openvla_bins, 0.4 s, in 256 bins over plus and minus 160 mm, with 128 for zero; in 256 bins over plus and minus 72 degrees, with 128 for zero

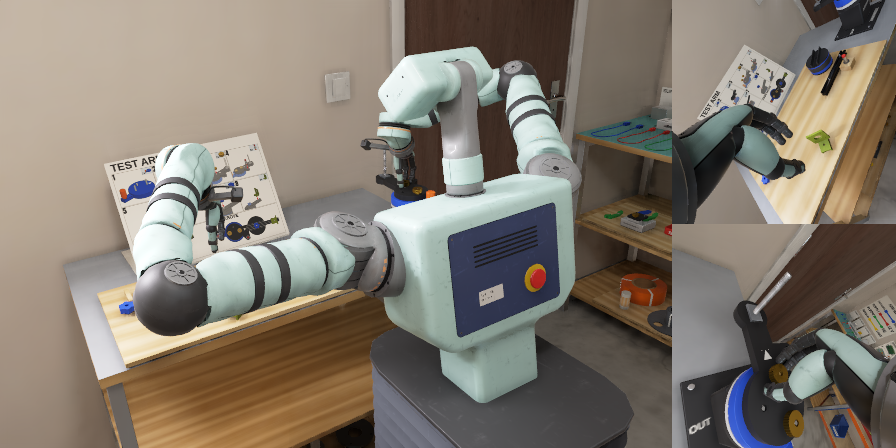R 180 -110 1529, 6 91 42, 44 -39 80, 30, tips 13 18 105, 18 60 106, 3 60 105. L -225 31 1092, 6 91 41, 8 41 -91, 32, tips 12 -17 105, 20 -62 106, 6 -62 105. Base. Camera 692, -5 -91 -41

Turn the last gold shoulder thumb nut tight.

128 128 127 123 53 94 96 128 128 128 128 128 128 128 128 128 128 128 128 128 128 128 104 128 128 128 128 128 128 128 128 128 128 128 128
